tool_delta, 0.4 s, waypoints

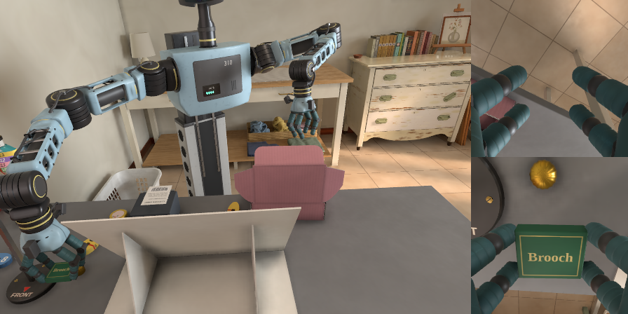R -430 497 434, 0 100 -1, 100 0 8, 50, tips 18 -32 131, 19 35 131, -19 33 131, -19 -33 131. L 224 412 933, 6 99 -9, 85 0 53, 35, tips 18 25 131, 19 -26 131, -19 -25 131, -19 26 131. Base. Camera 1332, -3 47 88, 100 6 0

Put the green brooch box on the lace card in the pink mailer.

R648556450499501502485t500510498i500483497m500483496r500516497 L500500500500500500501t500500500i500500500m500500499r500500500 B500500500
